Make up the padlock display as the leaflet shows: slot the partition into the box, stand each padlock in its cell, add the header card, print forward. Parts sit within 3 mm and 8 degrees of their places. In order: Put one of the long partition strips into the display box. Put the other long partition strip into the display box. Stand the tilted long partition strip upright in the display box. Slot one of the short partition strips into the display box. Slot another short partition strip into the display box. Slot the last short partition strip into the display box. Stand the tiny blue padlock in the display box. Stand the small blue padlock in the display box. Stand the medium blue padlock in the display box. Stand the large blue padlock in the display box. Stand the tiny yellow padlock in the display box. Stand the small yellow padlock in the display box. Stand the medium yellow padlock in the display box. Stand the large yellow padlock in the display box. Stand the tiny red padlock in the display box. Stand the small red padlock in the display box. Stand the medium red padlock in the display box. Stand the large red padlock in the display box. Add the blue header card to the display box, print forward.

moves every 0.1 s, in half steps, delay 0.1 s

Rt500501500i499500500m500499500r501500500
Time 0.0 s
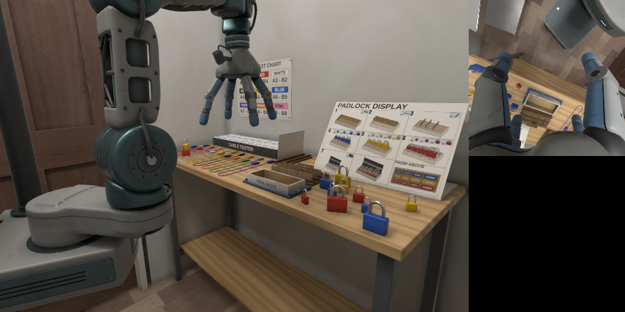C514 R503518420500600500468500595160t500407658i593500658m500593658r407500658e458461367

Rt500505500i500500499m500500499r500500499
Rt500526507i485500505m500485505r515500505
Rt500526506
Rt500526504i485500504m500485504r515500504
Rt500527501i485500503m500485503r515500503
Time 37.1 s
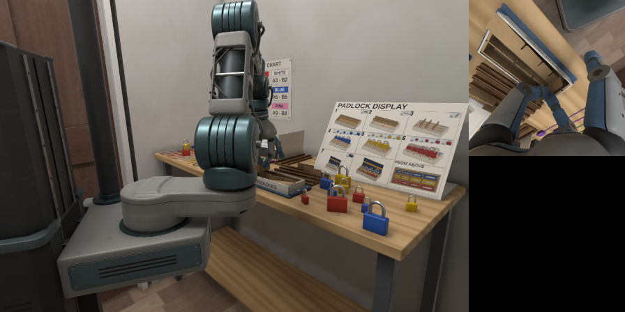C514 R524565477507599509439497579000t500493656i597500656m500507656r403500656e503468408

R523478518500538500500
R536482530500552500500
R545494537500562500500
R549502543500566500500
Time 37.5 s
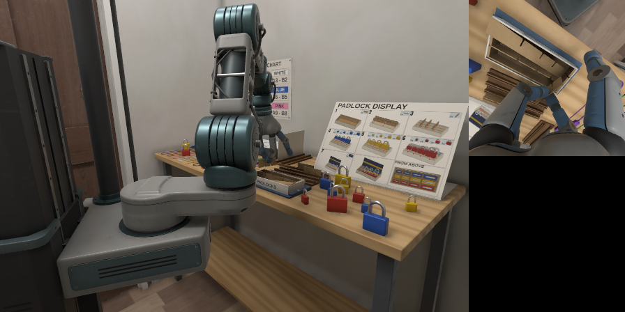C514 R530562481509599507465497593000t500493656i597500656m500507656r403500656e504468412

R549504543500566498500
R549504543500564498500
R549504543500564498500
R551508543500566498500
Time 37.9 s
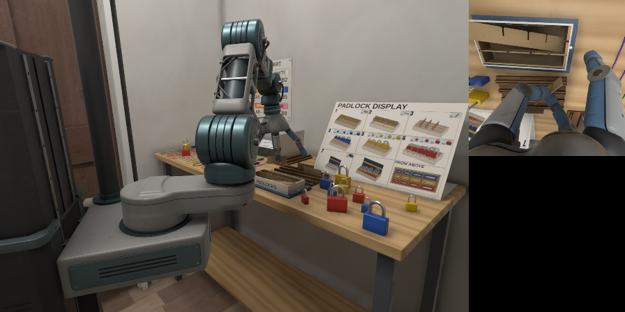C514 R539562489511599502507497600000t500493656i597500656m500507656r403500656e507473425

R551512541500566498500
R549518539500564498500
R543524537500562498500
R530532526500552498500
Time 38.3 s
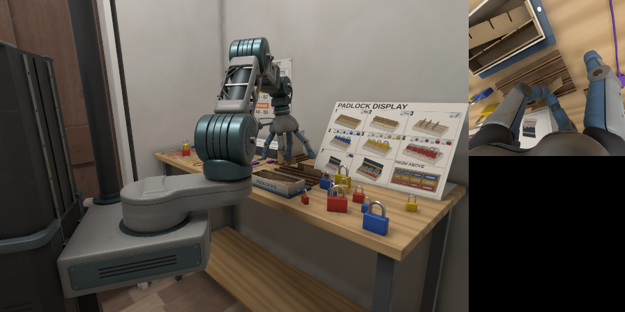C514 R551565499511599495558498582000t500493656i597500656m500507656r403500656e512481439

R517534515500538498500
R508522503500520500500
R502508502
hold
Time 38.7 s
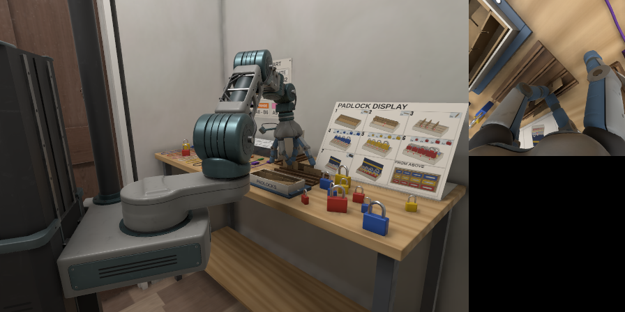C514 R554571502509599491576498565000t500493656i597500656m500507656r403500656e515487447

R500500500502498498500
hold
R500498498
hold
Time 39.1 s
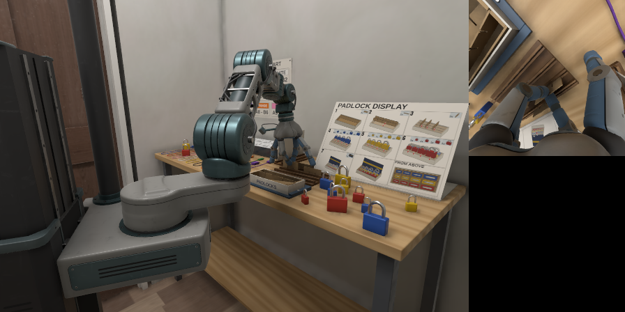C514 R554571502510599492575497566000t500493656i597500656m500507656r403500656e515487446

R500502500504500504500e511508487
R500504500506500506500
R502504498504500506500
R500506500
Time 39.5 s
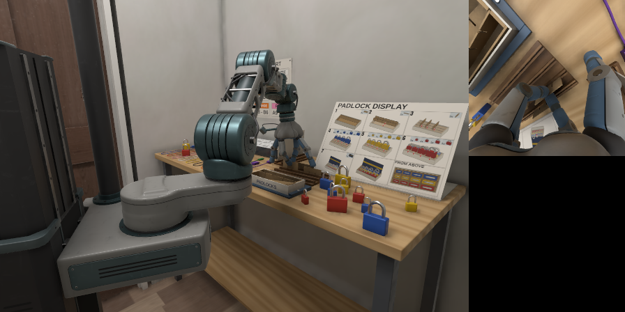C514 R554571501508600495575497566000t500493656i597500656m500507656r403500656e516488444

R500506500500500500500
R500506498498500496500
R498506500496500496500
R498508502496500496500
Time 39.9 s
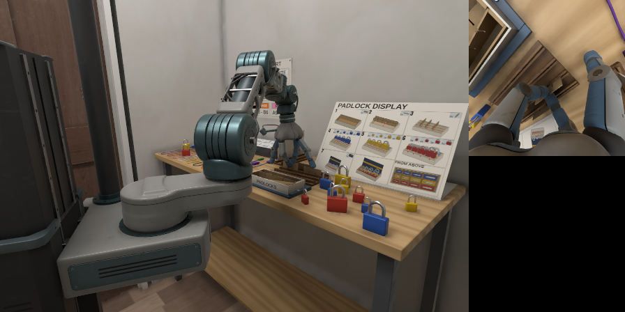C514 R554573501509599494575497566000t500493656i597500656m500507656r403500656e516488444

R500506500
R500506498
R500504500
R500500500
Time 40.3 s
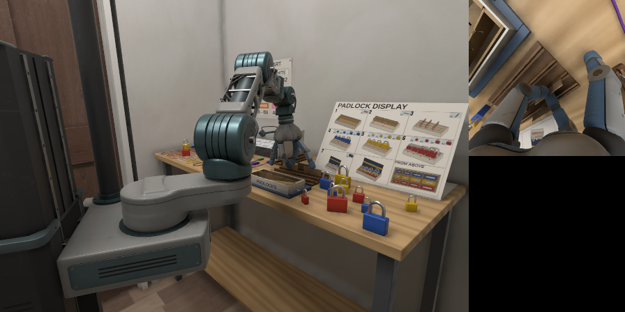C514 R554574501510599493575497566000t500493656i597500656m500507656r402500656e516489446

hold
hold
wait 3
Rt500519488m500469476
Rt500509495m500484490
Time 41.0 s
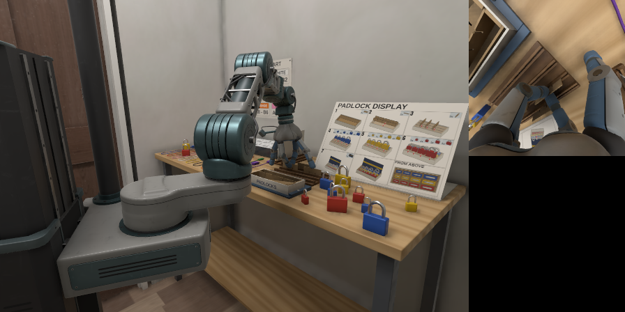C514 R554574501510599492575497566000t500493656i597500656m500507656r402500655e515489446

Rt500499500m500501500r499500500
Rt500498500m500502500r499500500
Rt500496500m500504500r501500500
Rt500496499m500504499r501500500
Rt500497500
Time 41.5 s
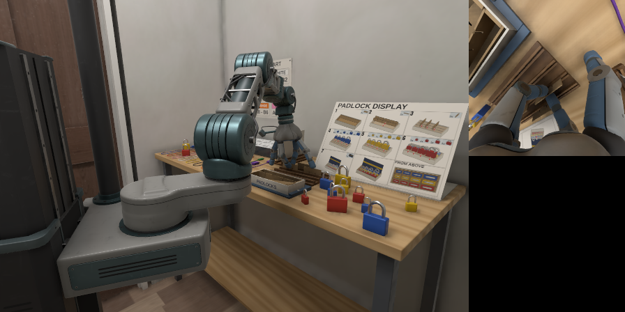C514 R554574502510599492575497566001t500490657i597500656m500510657r401500655e515489446

Rm500502500
hold
hold
R500478500500496500500r501500501
R498458496500490502500
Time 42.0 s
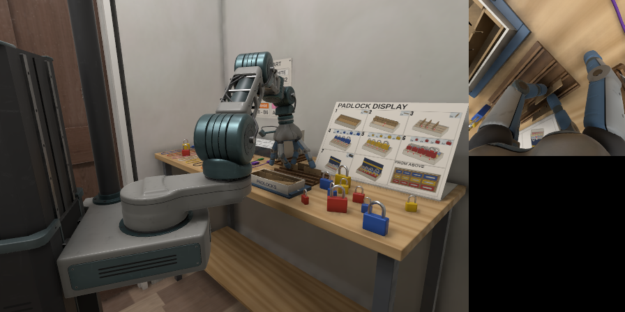C514 R554573501510599492575498566007t500487657i597500656m500513656r402500655e515489446

R489452481498470506500t500499500i509500495r492500496
R477460463497450508500i518500490m500501500r484500491
R469474450495442508500t500498501m500502501r483500489
R464486444495440508500i514500491r484500489
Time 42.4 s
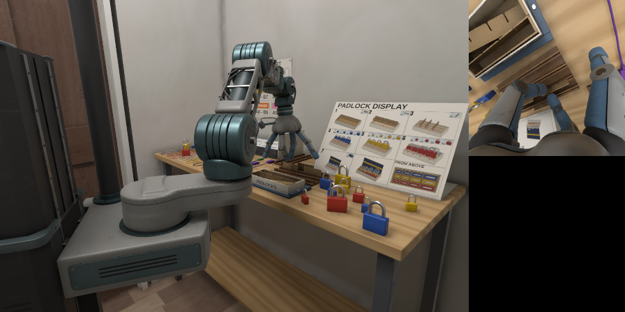C514 R551564496508599493555501583009t500486657i608500650m500514656r392500650e514483440

R464496442495440508500i512500491r488500491
R464500440492442507500i509500492r492500493
R462504442490442507500
R462506442490440507500i503500497r498500498
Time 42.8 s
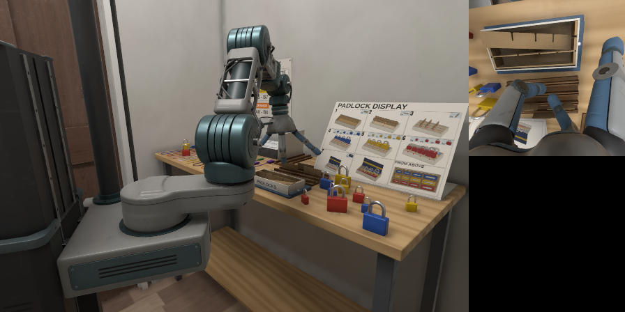C514 R543564484507599492514507599011t500485658i622500640m500515657r378500640e511476429

R462506442490440505500
R462506442490442503500r499500499
R462506444490442503500
R464510444490444503500
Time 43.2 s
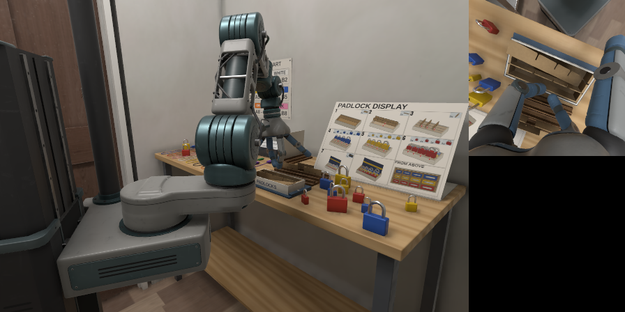C514 R535565472509599489470513594011t500485658i624500639m500515657r377500639e506471419

R473518458492454501500
R484522475494470500500
R493516490496486500500
R498506496498496500500
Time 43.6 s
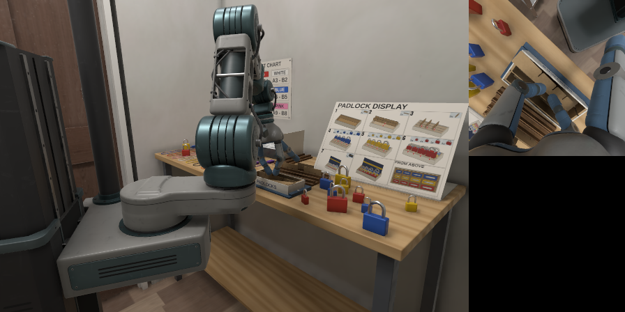C514 R530569464512598487444517581011t500485658i624500638m500515657r376500639e503468413

hold
hold
R502510500498506502500
R504520500498512502500
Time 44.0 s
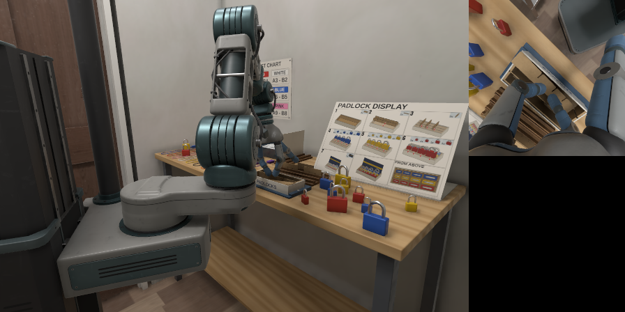C514 R530569464512598487443518580011t500485658i624500638m500515657r376500639e503469414

R504520500498510502500
R504514498
R502510498
R500506498
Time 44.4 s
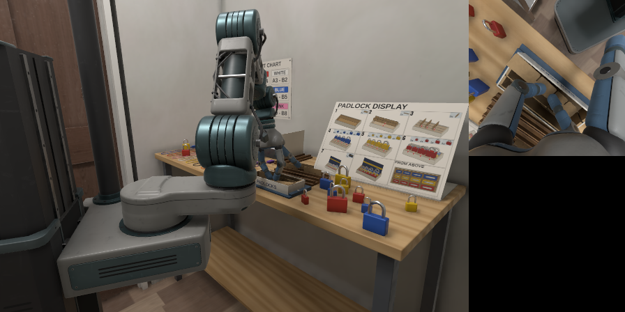C514 R531573463510598485448518583011t500485658i624500638m500515657r376500639e504470416

hold
Rt500499500
R500502500
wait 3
R500504498
hold
Rm500501501
hold
Rt500499501m500502501
hold
hold
R502504498
R506504494t500498501
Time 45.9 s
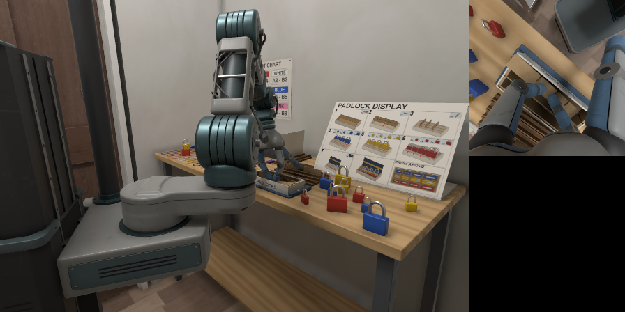C514 R531573463510598485448518583011t500485657i624500638m500515657r376500639e505470416

R509504487498500500500
R511502483
R511502481498500498500
R513500481496500498500
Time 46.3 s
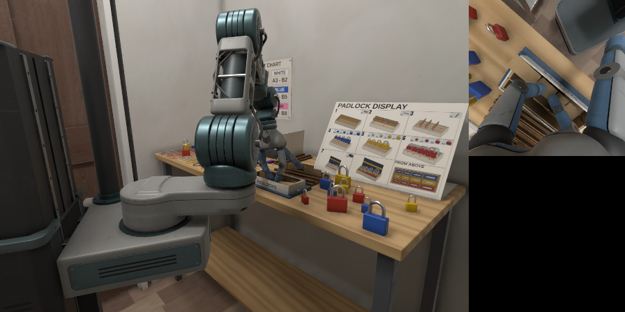C514 R532573461510598485447518583012t500485657i624500638m500516658r376500639e505470415

R513500479496500498500
R514500477496500498500
R514500477496500496500t500498500
R514500477494500496500
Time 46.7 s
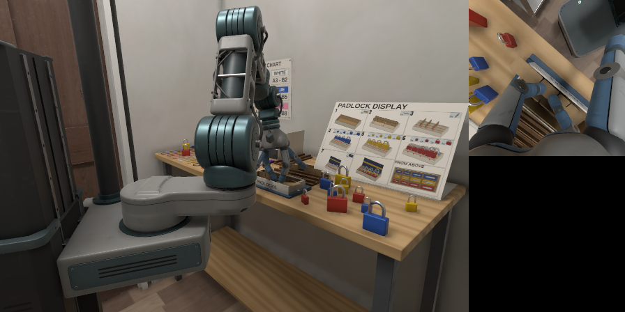C514 R535572457511598482447521582013t500484658i624500638m500516658r376500639e505469413

R513498479494500496500
R513498479t500501500
R513498481496500496500
R511500483
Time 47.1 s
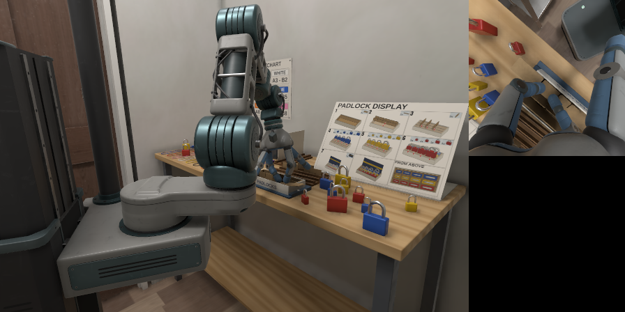C514 R537572453513597480448524582014t500483658i624500638m500516658r376500639e505469412

R507502489496500498500t500501500m500499500
R505504492
hold
Rm500499500
hold
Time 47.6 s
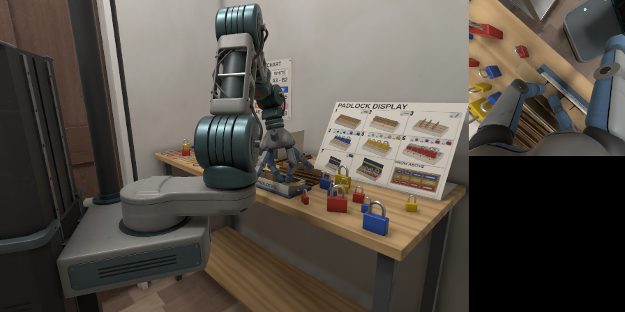C514 R538571452514597478448526581013t500484658i624500638m500516658r376500639e505469412

hold
R504504494498502498500
R505502492496502498500
R507502489m500498500
R507502487
R509502485496500498500m500499500
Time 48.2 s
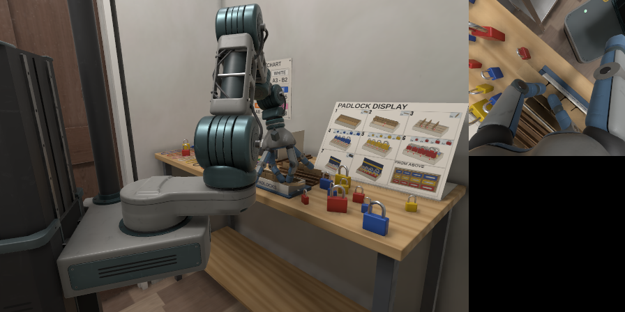C514 R539571451515596477448527581012t500484658i624500638m500515657r376500639e505469412

R509500485
R507502487
R507502487498502498500
R507502489m500501501
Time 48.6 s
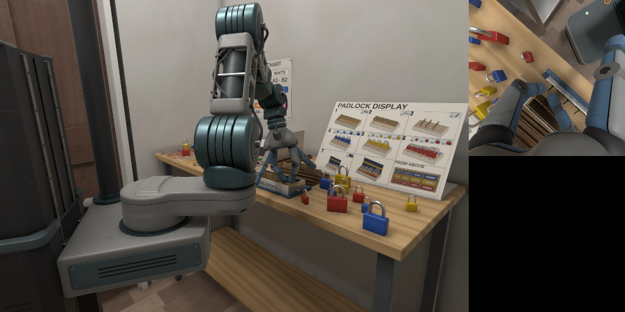C514 R540570449515596476448528581011t500484658i624500638m500514657r376500639e505468411

R505502492496500498500
hold
Rm500502501
hold
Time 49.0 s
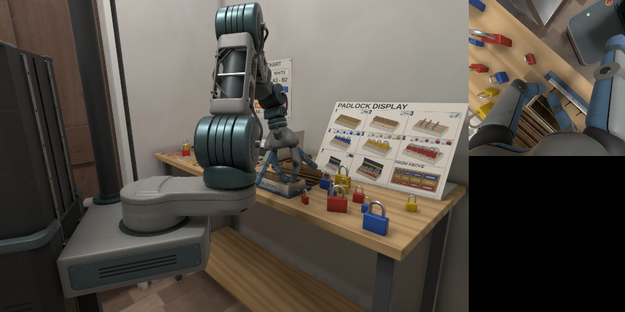C514 R541570448516595475449530581010t500484658i624500638m500514657r376500639e505468411

hold
Rm500503501
hold
Rm500504502
R502502498
R500498500
R498490502m500504502
R496480504
R496462506m500501500
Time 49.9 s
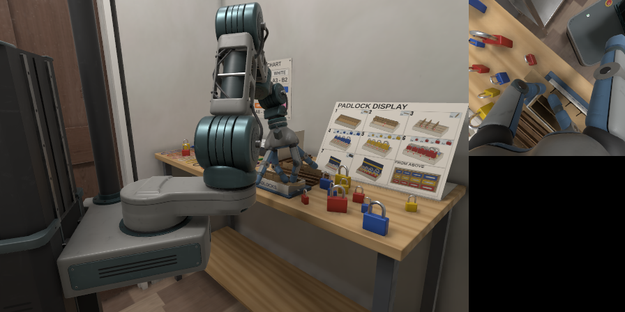C514 R541569448516595474449530580013t500484658i624500638m500517658r376500639e505468411

R498444504m500498499
R498444502
R498470500
R500492500
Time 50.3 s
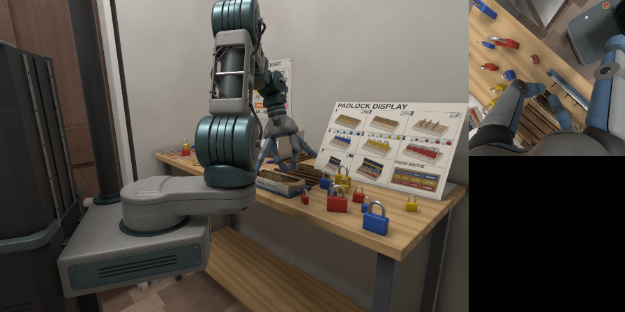C514 R540559448516595475449530581013t500484658i624500638m500517658r376500639e503466408

hold
hold
R486510523504500502500
R469518546506498504500
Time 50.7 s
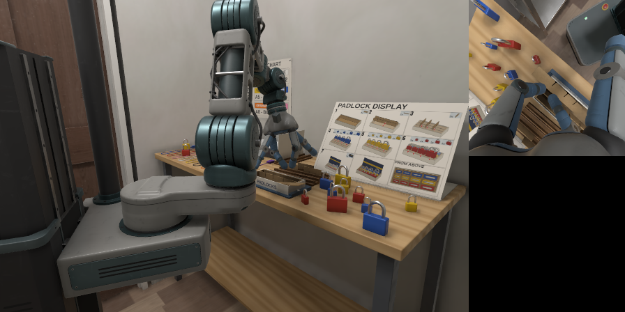C514 R540558448516595474449530580012t500484658i624500638m500516658r376500639e503466408

R462522559508498505500
R462522559508498505500
R458536563
R454548567
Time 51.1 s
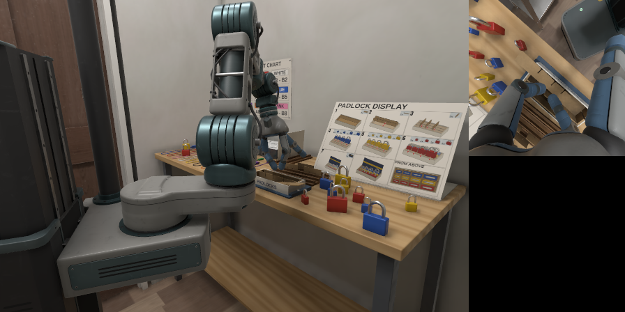C514 R533562459514597479447525581012t500484658i624500638m500516658r376500639e502467414

R471552544
R495546508
R505534492
R504522494502500502500
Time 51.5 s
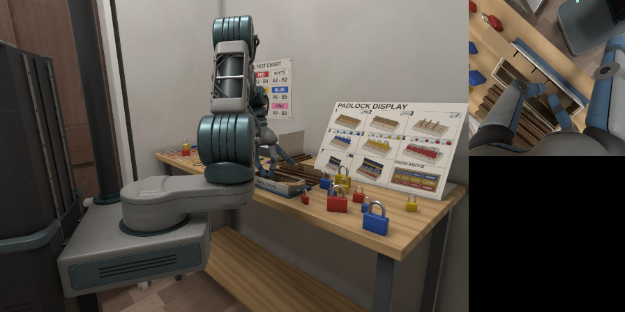C514 R527573468513597479447525581012t500485658i624500638m500516658r376500639e502471424

R502514498
R502508496
hold
hold
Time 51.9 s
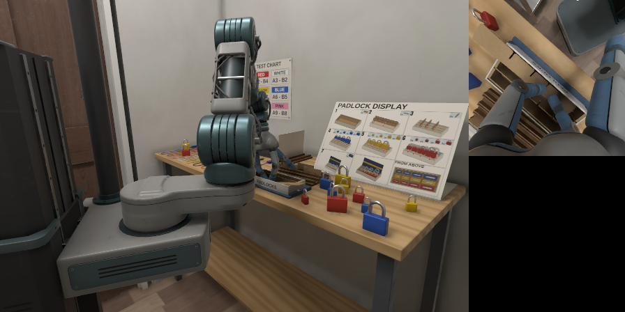C514 R528576468513597480447523581012t500485657i624500638m500516658r376500639e503472424

hold
hold
R502504500t500499500
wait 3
R502502498
R504502496
R504502494
R505502492500500498500t500499501
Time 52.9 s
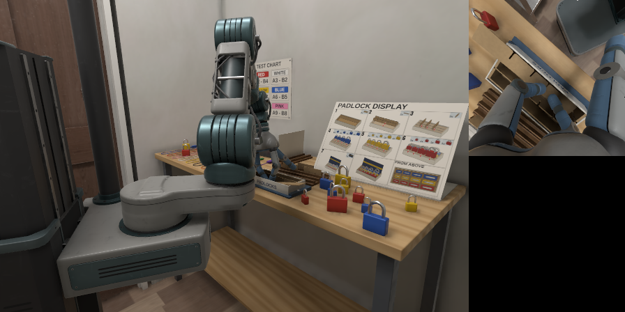C514 R528576467513597480447523581011t500485657i624500638m500515657r376500639e503472424

R505502490498500498500
R507502489
R509502487496500498500
R509502485
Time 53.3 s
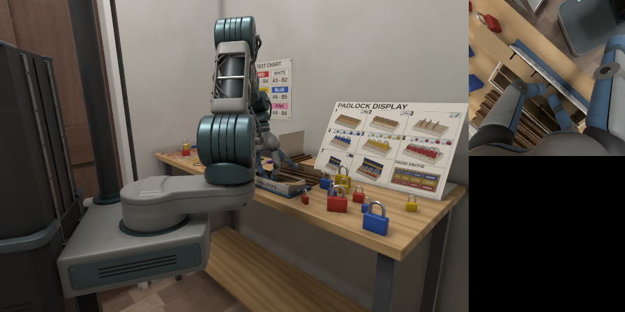C514 R528576466513597480447524581011t500486657i624500638m500515657r376500639e503472423

R507502487498500498500
R505502490498500498500t500497501
hold
R504504496
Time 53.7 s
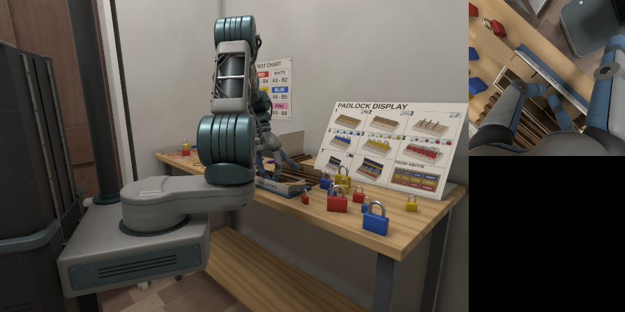C514 R530575464515597479447526581010t500486657i624500638m500515657r376500639e503471423

hold
Rt500497502
Rm500501501
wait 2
R502500498t500496502
R502494498
R500482500
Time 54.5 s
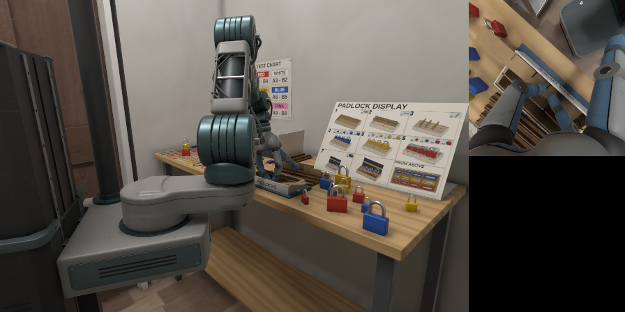C514 R530575464515596478447526581011t500485658i624500638m500515658r376500639e503471423

R498468502t500500499
R498450504t500502499
R498440502500502500500
R496446494506512502500t500502499m500500499
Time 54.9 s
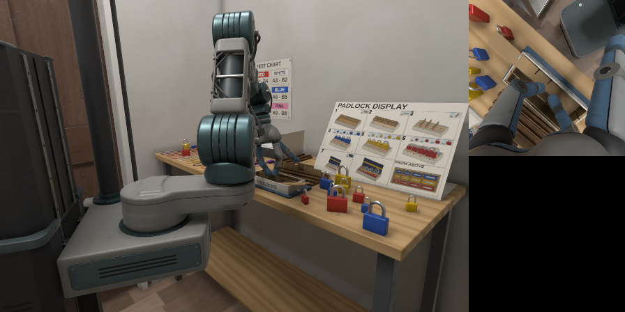C514 R530567464515597478447526581014t500483658i624500638m500516658r376500639e502469420

R495458486512524505500
R497466480515530507500
R497468482517530507500
R497468484517528507500
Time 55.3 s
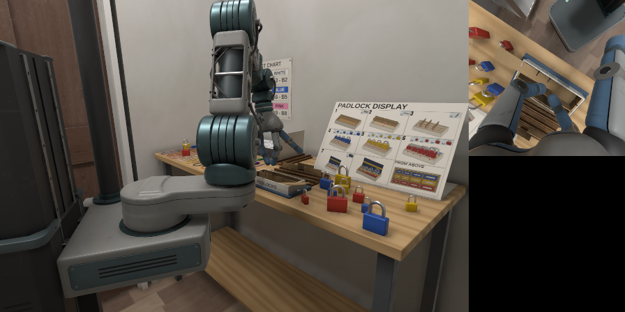C514 R529558462509598485461517591012t500485657i624500638m500515657r376500639e502466411

R497468482517528509500
R497468482517530509500
R495470482517528507500
R495482488510516505500
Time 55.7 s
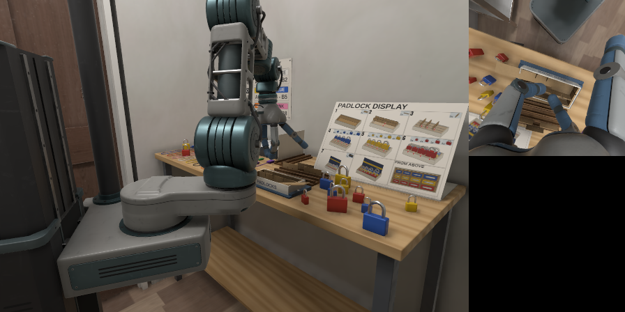C514 R527551459502600496481504598012t500485657i624500638m500516657r376500639e501463399

R500494496
hold
hold
Rt500499501m500501501
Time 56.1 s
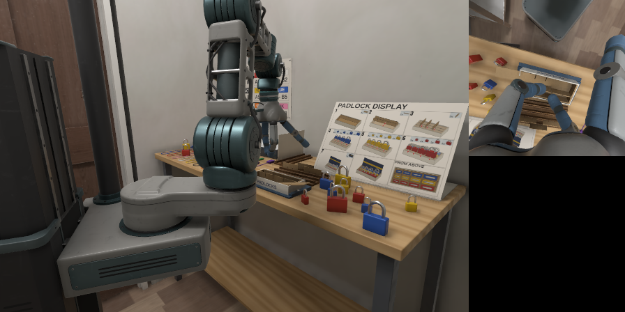C514 R527550458500600499486501599012t500485657i624500638m500516657r376500639e501463395

Rt500489504i496500503m500511504r504500503
Rt500464508i487500510m500536508r513500510
Rt500444504i477500515m500560504r523500515
Rt500442497i475500515m500564497r525500515
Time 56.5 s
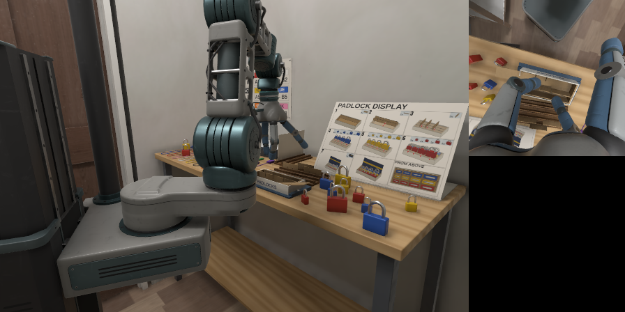C514 R527550458500600499486501599055t500462664i616500644m500536663r384500644e501463395

Rt500456492i481500510m500547492r519500510
Rm500526493
hold
Ri498500501m500504499
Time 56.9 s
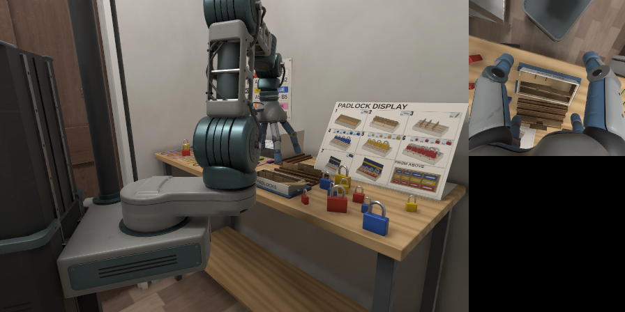C514 R527550458500600499485501599160t500408658i595500657m500591658r405500657e501463395

Rt500503499i500500499m500503498r500500499
Rt500516504i492500503m500492503r508500503
Rt500526506i485500505m500485505r515500505
Rt500526505i485500505m500485505r515500505
Rt500526502i485500504m500485504r515500504
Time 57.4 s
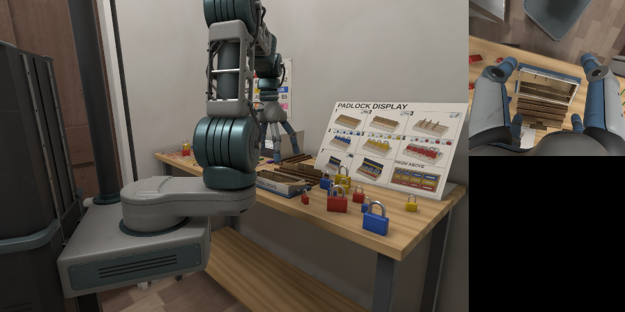C514 R527550458500600499485501599155t500417659i591500658m500591658r409500658e501463395

Rt500526499i485500503m500485503r515500503
Rt500526498i485500503m500485503r515500503
Rt500524496i485500502m500485502r515500502
Rt500521496i485500501m500485501r515500501
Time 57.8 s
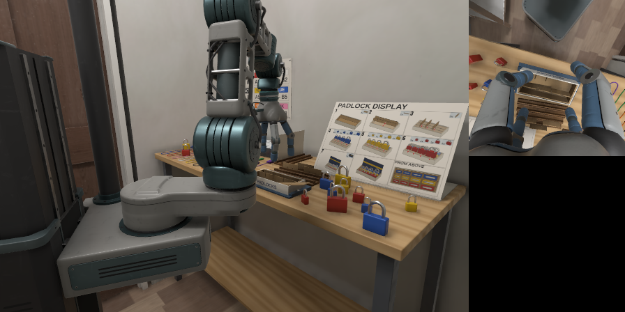C514 R527550458500600499485501599095t500456662i570500664m500570664r430500664e501463395

Rt500515497i485500501m500485501r515500501
Rt500508498i485500500m500485500r515500500
Ri485500499m500485499r515500499
Ri485500499m500485499r515500499
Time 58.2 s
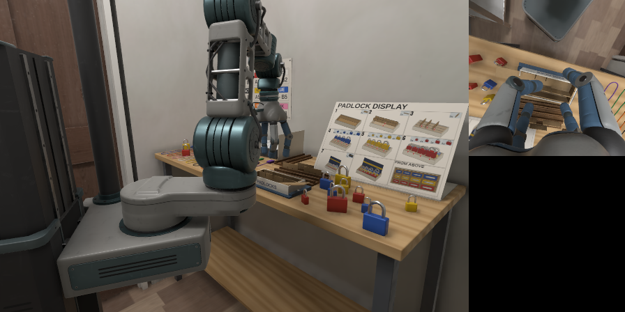C514 R527550458500600499485501599056t500477658i552500665m500552665r448500665e501463395

Ri485500498m500485498r515500498
Ri485500497m500486497r515500497 B493500500
B481500500
Ri492500497m500493497r508500497 B468500501
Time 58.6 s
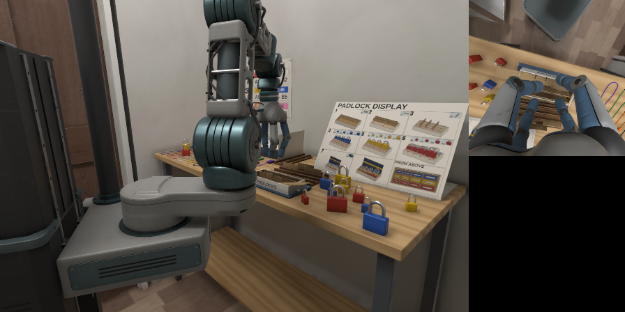C514 R527550457500600499486501599038t500478657i535500663m500535664r465500663e500463394

Ri494500497m500494497r506500497 B458500502
Ri495500497m500495497r505500497 B449500502
Ri495500497m500495497r505500497 B442500501
Rm500495498r504500498 B438500501
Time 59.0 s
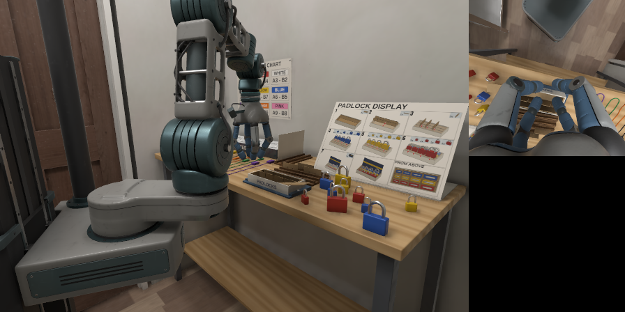C514 R510550453500600499486501599030t500478657i526500660m500527660r474500660e483463390

B438500501
Rm500498499 B440500500
B446500500
B454500500
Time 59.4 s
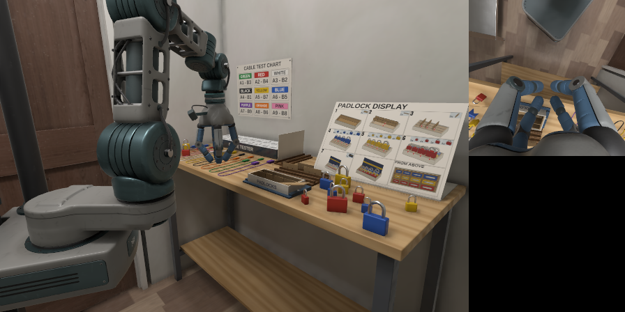C514 R483550446500600499486501599025t500478657i523500658m500522658r478500658e457463383

B464500500
B477500500
B490500500
hold
